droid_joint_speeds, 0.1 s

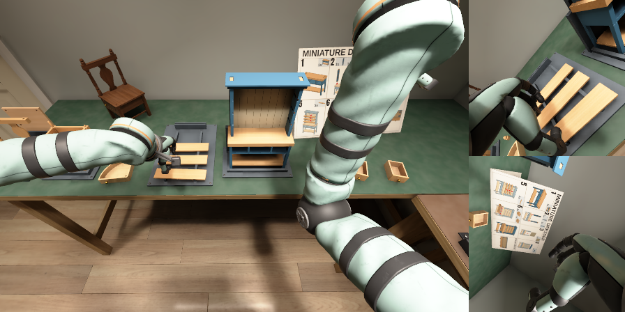R joints 70 -2 9 122 66 144 50, 503 -298 357, 8 -89 -45, 99 12 -7, 37, tips 13 5 94, 13 73 96, 5 36 62. L joints 76 65 -69 116 70 -83 98, 543 174 85, 1 0 -100, -100 5 -1, 30, tips 13 -10 91, 13 -69 92, 5 -36 62. Torso joints 186. Base. Camera 184 0 521, 66 -1 -75, -1 -100 0

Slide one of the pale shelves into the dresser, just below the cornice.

[0.00, 0.00, 0.00, 0.00, 0.00, 0.00, 0.00, 0.54, 0.000, 0.000, 0.000, 0.000, 0.000, 0.000, 0.000, 0.000, 0.000, -0.11, -0.03, -0.02, -0.06, -0.15, 0.11, -0.05, 0.63, 0.000, 0.000, 0.000, 0.000, 0.000, 0.000, 0.000, 0.000, 0.000, 0.000, 0.000, 0.000, 0.00]
